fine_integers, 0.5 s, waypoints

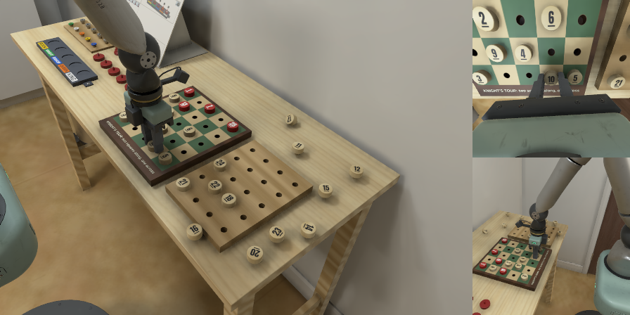R 429 24 39, 0 0 -100, 9 -100 0, 27. Camera 159 -577 588, 48 56 -68, 78 -63 4
42877,2371,3863,31371,1371,62,2703

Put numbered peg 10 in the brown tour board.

42882,2360,3355,31367,1375,39,3703
